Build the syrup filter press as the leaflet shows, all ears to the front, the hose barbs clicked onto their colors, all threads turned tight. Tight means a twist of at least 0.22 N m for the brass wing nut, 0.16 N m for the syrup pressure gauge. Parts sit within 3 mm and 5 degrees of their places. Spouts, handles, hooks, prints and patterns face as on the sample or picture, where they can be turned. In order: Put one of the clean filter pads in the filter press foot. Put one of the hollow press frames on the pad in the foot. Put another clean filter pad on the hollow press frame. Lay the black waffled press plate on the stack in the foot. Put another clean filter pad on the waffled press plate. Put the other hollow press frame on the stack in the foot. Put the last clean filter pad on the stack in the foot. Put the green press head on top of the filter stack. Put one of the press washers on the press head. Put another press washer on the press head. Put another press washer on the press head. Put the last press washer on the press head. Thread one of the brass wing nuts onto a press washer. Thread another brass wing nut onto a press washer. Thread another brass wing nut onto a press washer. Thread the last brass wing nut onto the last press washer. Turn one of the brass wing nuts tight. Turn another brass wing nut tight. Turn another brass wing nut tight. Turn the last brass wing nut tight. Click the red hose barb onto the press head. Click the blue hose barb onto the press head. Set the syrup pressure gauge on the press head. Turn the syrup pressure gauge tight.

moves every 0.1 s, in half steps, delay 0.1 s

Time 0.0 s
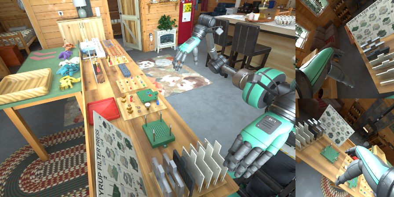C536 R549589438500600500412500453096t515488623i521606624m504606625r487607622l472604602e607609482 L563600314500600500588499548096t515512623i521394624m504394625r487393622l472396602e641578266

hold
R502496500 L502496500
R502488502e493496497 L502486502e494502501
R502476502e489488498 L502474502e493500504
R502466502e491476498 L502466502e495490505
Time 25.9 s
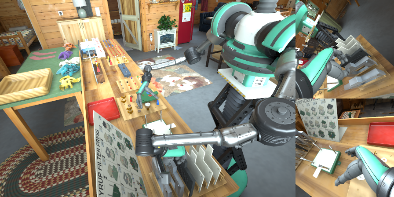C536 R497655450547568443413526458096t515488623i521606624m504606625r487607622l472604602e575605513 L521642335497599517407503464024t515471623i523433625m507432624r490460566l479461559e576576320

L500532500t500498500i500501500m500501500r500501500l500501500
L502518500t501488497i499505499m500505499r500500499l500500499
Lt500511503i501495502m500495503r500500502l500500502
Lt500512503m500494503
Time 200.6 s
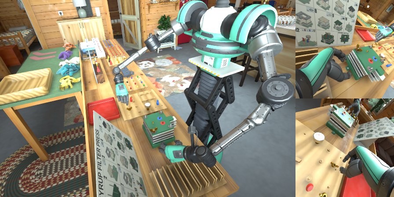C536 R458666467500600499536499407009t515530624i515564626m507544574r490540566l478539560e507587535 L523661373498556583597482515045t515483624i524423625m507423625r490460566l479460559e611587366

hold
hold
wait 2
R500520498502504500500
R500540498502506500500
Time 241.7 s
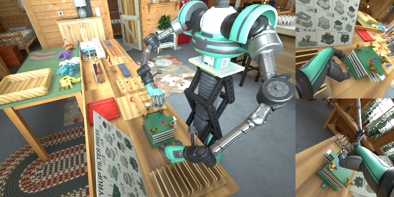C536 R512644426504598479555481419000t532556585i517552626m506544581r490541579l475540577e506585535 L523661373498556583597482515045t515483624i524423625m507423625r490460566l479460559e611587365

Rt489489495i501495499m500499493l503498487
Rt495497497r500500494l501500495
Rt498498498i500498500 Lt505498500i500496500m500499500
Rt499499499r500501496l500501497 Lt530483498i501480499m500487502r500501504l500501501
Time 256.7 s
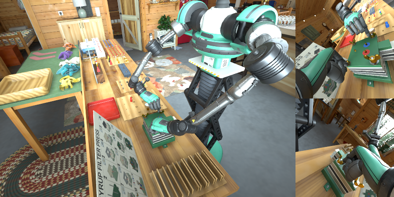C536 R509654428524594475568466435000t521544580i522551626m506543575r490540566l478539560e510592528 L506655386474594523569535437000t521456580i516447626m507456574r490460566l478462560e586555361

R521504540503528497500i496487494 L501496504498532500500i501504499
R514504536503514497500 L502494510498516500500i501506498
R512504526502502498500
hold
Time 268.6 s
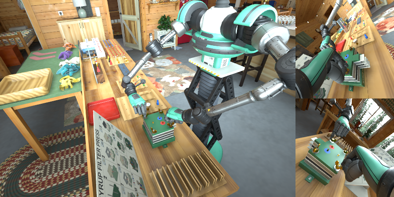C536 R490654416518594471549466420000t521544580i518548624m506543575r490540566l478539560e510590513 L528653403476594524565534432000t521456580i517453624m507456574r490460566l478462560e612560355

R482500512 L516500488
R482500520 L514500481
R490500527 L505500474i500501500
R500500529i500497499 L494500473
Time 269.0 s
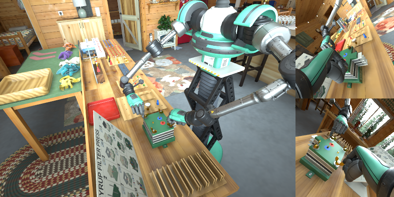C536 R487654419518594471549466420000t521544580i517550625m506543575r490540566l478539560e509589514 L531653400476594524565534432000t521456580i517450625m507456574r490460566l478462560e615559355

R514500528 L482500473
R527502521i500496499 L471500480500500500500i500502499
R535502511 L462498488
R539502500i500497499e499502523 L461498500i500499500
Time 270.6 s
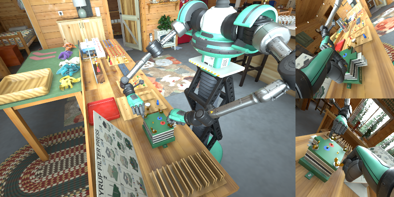C536 R487654418518594471549466420000t521544580i517551625m506543575r490540566l478539560e510589513 L531654401476594525565534432000t521456580i516448626m507456574r490460566l478462560e615560355

R510500528 L483500471i500503499
R522502524 L472498475i500503499
R532502514i500497499 L464498483i501504499
R542502505i500497499e500504529 L460498494
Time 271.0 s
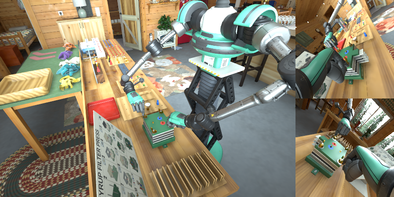C536 R489654424517594471549466419000t521544580i517552626m506543575r490540566l478539560e510591521 L528654396477594525565534432000t521456580i518455624m507456574r490460566l478462560e611560355

R541502493i500498499e500502516 L465498508i500499500
R535500484e502502500 L475498518
R522500477i500501501e503502485 L485500526
R506498472i499503501 L496500529i498493503
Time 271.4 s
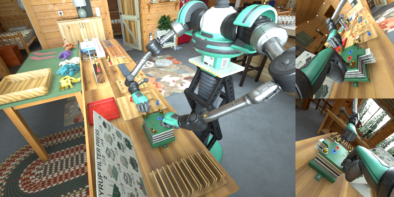C536 R496654422518594471549466420000t521544580i518545623m506543575r490540566l478539560e510591522 L522654397476594524565534432000t521456580i518458622m507456574r490460566l478462560e606561356

R492500471i499503501 L511502530
R480500476 L524500525i499495502
R472498484i499504502 L533500517
R466498493 L537500508
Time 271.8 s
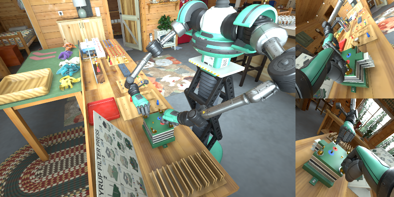C536 R494655417518594471549466420000t521544580i518545623m506543575r490540566l478539560e510591515 L524654403476594525565534432000t521456580i517450625m507456574r490460566l478462560e609561356

R464498504i499503501 L534500495
R467500516i500499500 L527500484i500502499
R477500524i500499500 L515500476i500503499
R490500529 L504500472i500503499
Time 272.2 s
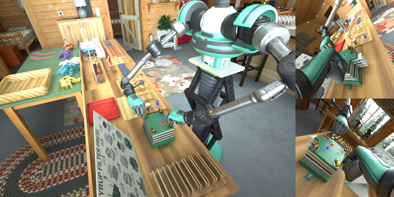C536 R487654418518594471549466420000t521544580i516552626m506543575r490540566l478539560e510589512 L531654401476594525565534432000t521456580i516448626m507456574r490460566l478462560e615560355

R506500527i500496499 L490500474i501506498
R515502523i501495498 L481500478i501507498
R513502513i501494498 L482498485
L490498492i500502499
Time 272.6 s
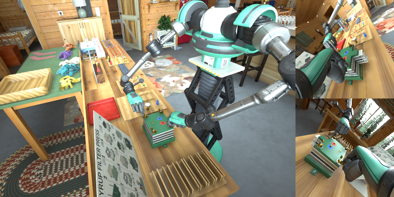C536 R488654423517594471549466420000t521544580i517550625m506543575r490540566l478539560e509590519 L530654397476594525565534432000t521456580i517454624m507456574r490460566l478462560e613560355

Ri500499500
Ri500498499 Li499500500
R506500501i500496499 L493498497i499497501
R517500504i501495498 L480498494
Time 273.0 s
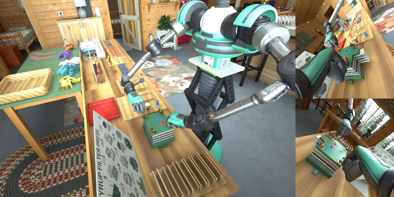C536 R488654423518594471549466420000t521544580i517547624m506543575r490540566l478539560e510591519 L529654397476594525565534432000t521456580i518456623m507456574r490460566l478462560e613560355

R530502508i500498499 L468498495i499498500
R535502501 L466498501
R533502491e498500511 L470498511
R526500480i499503501 L478498521
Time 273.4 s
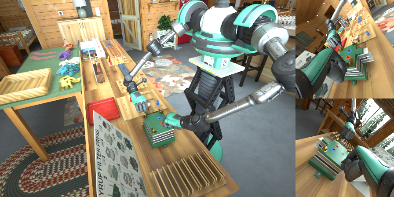C536 R494655423518594471549466420000t521544580i518542622m506543575r490540566l478539560e510591523 L523654396476594525565534432000t521457581i518457623m507456574r490460566l478462560e608561356

R515500474i499504501 L490498527i499496501
R500498471 L504498530i499495502
R486498474i499503501 L516500527i499495502
R475498479i499504502 L529500522i499495502
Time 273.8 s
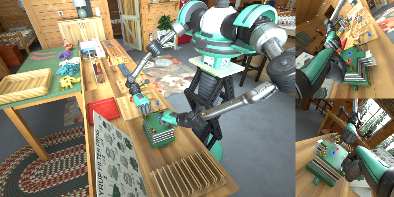C536 R495655418518594471549466420000t521544580i518543622m506543575r490540566l478539560e510591518 L522654401476594524565534432000t521457580i518455624m507456574r490460566l478462560e608562356

R469498488 L536500515i499494502
R463498500i499502501 L535502502i499496501
R463500510 L530502489
R469500519 L524502478e514488497
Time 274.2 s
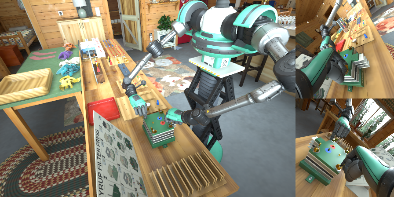C536 R489655416518594471549466420000t521544580i517548624m506543575r490540566l478539560e510590511 L529654403476594524565534432000t521456580i516447626m507456574r490460566l478462560e613561355

R481500527 L512502473i500502500e508490498
R497500531i502491496 L498500472i500502499
R511500530i501495498 L486498472i500503499
R524502523i502490496 L469500472i501507498
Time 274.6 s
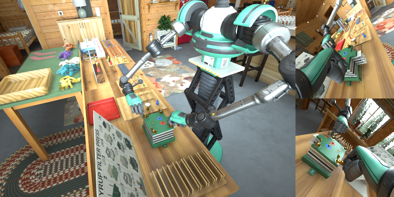C536 R487655422518594471549466420000t521544580i518546623m506543575r490540566l478539560e509590517 L531654399477594526565535432000t521456580i517447626m507456574r490460566l478462560e614560355

R531502512i501495498 L460500478i500504499
R535502501i501494497 L460500494i499500500
R535502492i500497498 L463498508i499498501
R529502483 L473498518
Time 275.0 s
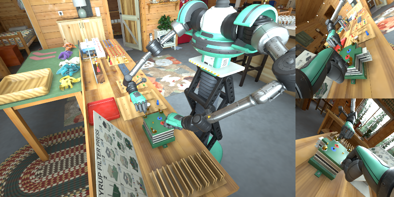C536 R493655424518594471549466420000t521544580i519537619m506543575r490540566l478539560e510592523 L524655395476594525565534432000t521456580i518456623m507456574r490460566l478462560e608561356

R520500477 L485498526i499496501
R506500472i499502502 L499500531i499495502
R492500471i499503502 L511500530i499494502
R478500476e496488464 L524500523
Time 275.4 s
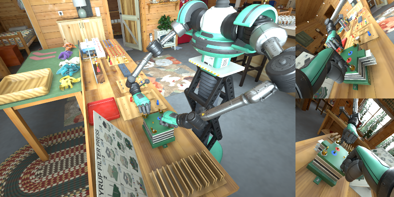C536 R496655419518594471549466420000t521544580i519536619m506543575r490540566l478539560e511592518 L522655401476594524565534432000t521456580i517453624m507456574r490460566l478462560e606561356

R467498483 L532502515
R458498495i499502501 L536502506i499497501
R454498504 L532500495
R462500514 L524500487i500501500
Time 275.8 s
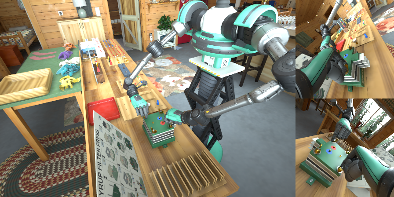C536 R491655416518594471549466420000t521544580i518543622m506543575r490540566l478539560e510590511 L529655403476594524565534432000t521456580i516446626m507456574r490460566l478462560e612561355

R474500520i501495498 L515500482
R487500525 L505500478i500504499
R498500527i501493497 L499500476i501505498
R504500528 L492498475i501506498
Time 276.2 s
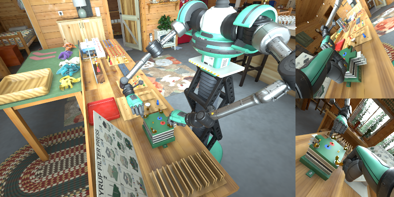C536 R487655419518594471549466420000t521544580i518546624m506543575r490540566l478539560e510590514 L531655400476594525565534432000t521456580i516445627m507456574r490460566l478462560e614560355

R505500523i502491496 L489498476i501507498
R504502518 L487498478i501511497
R505502511
Ri501487494
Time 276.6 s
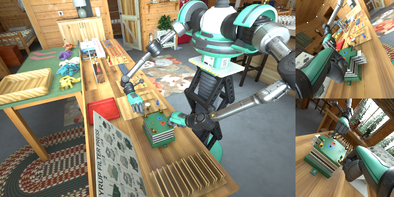C536 R487655422517594470548466420000t521544580i519549625m506543575r490540566l478539560e510590517 L531655399477594527564535432000t521456580i518445627m507456574r490460566l478462560e614560355

Ri500486494 Li500511496
Ri500487494 Li500512496
Ri500486493
Li501515494
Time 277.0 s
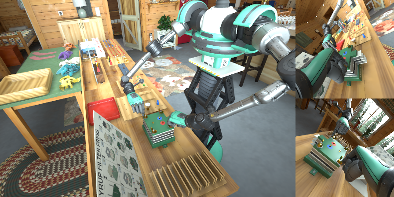C536 R487655422517594471548466420000t521544580i519546624m506543575r490540566l478539560e510590517 L531655399478594527564535432000t521456580i518446626m507456574r490460566l478462560e613560355

Ri502489495
R504502509502502500500i502489495 L489500478496502501500i501515494
R509504514502518500500i502489495 L481500471496526501500
R516504519502534500500 L476500466495546503500
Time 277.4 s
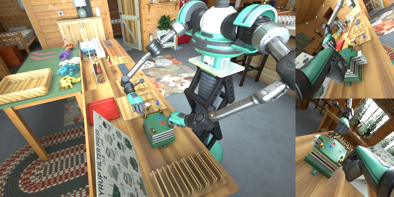C536 R487655422516594470546466418000t521544580i518547624m506543575r490540566l478539560e510591521 L531655399479594528561535429000t521456580i517448626m507456574r490460566l478462560e609560355

R523504520502536498500i501487494 L472500465495542503500i502515494
R526506515500532498500i500487494e502500565 L470500468493528504500
R525506511502530498500 L468500468493522504500
R526506509502530498500i503485494 L466500468493522506500i502515494e458512513
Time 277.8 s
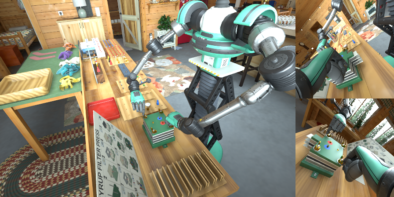C536 R488655424507594467522466409000t521544580i517550625m506543575r490540566l478539560e510591534 L531655398489593534535536413000t521456580i516448626m507456574r490460566l478462560e598561358

R528506506502530498500i503485494 L464500469493522506500
R528506506501526496500i503485494 L463500469493518506500i503516494
R528508504501514496500 L463500471493508506500
Ri499484493 Li502516494
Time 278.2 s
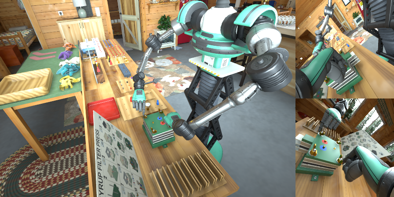C536 R488654425499594466500466406000t521544580i519552626m506543575r490540566l478539560e508587539 L530655397497593536517536408000t521456580i518446627m507456574r490460566l478462560e592563360

Ri500484493 Li500518493
Ri503483493
Ri504482493 L467498479495492507500i503520492
hold
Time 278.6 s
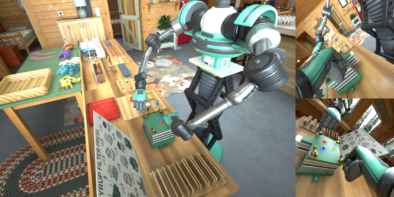C536 R489654425499594466499466406000t521544580i516554626m506543575r490540566l478539560e508587539 L530655397497594535516535408000t521456580i517446626m507456574r490460566l478462560e591563360

Ri504480492
Ri504481492
R520506500 L469500478
R508502500 L481500486
R498494500i504480492 L490498492
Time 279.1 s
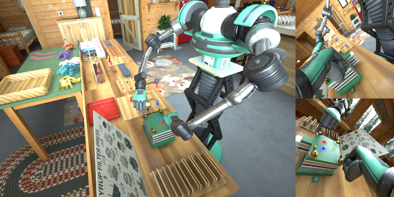C536 R489654425499594466500466406000t521544580i516552626m506543575r490540566l478539560e508587539 L530655397497593536516536408000t521456580i516447626m507456574r490460566l478462560e592563360

R498474502500496498500i505481492 L497490497
R507460505500492500500i503485494 L502480498i504518492
R525468503500478502500i501495498 L497464497498494502500i503513494
R544484503500464500500i499505502 L480458492498488502500
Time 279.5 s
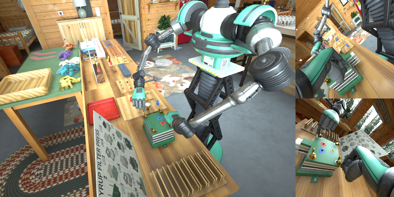C536 R490649425502594466505466406000t521543581i519539621m506543575r490540566l478539560e507586540 L531652398494594534518534408000t521456580i518459622m507456574r490460566l478462560e596560358

R558498502500454498500i499507503 L448472487500474502500
R560500501500450500500e504512481 L427492485502462500500i498493504
R556502502500454500500i499505502e501506477 L421500485500460500500i498490505
R548500504500460498500i499502501e501506477 L428500487500464500500i498492504
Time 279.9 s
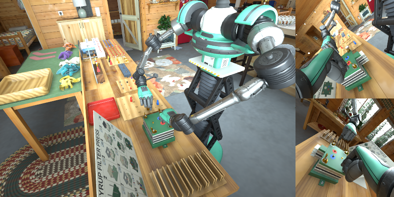C536 R502648426512594469536466413000t521544580i518546624m506543575r490540566l478539560e508588537 L519648395487594532537534414000t521456580i518459622m507456574r490460566l478462560e595559359

R538500504500470498500e502506479 L443500490500470500500
R527500502500480500500e500504484 L462502494498478502500i500498501
R515500501500490500500e498500492 L481500498498488502500
R504500499500496500500
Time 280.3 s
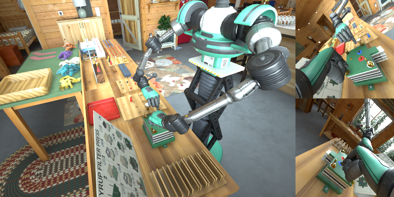C536 R510648427519594472552466422000t521544580i517547624m506543575r490540566l478539560e508589534 L508648393481594528553534422000t521456580i517452624m507456574r490460566l478462560e593560360

hold
hold
hold
L500500500
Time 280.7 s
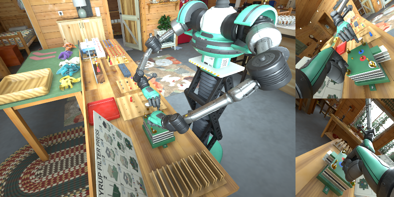C536 R510648426519594472553466422000t521544580i517547624m506543575r490540566l478539560e508589534 L508648392480594528553534422000t521456580i518453624m507456574r490460566l478462560e593561359

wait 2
R499512504 L500512500
R498522509 L502524498502502500500
R496526509 L503528495
R498526509 L503524493500500500500
